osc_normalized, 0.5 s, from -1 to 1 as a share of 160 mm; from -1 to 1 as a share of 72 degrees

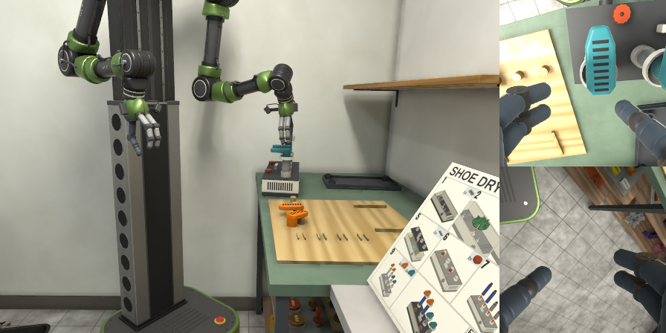R 198 -219 239, 37 0 -93, 93 0 37, 60, tips 0 -39 145, 12 38 146, -12 38 146. L 341 312 228, 8 3 -100, -36 93 0, 61, tips 0 40 145, 12 -38 146, -12 -38 146. Base. Camera 1068 -802 396, -62 76 -21, 77 64 1

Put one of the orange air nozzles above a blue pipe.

[0.002, 0.000, 0.000, 0.000, 0.000, 0.000, 0.05, 0.000, 0.000, 0.000, 0.000, 0.000, 0.000, 0.000, 0.000, 0.000, 0.270, -0.189, -0.106, 0.015, 0.014, -0.275, 0.02, 0.000, 0.000, 0.000, 0.000, 0.000, 0.000, 0.000, 0.000, 0.000, 0.000, 0.000, 0.000]
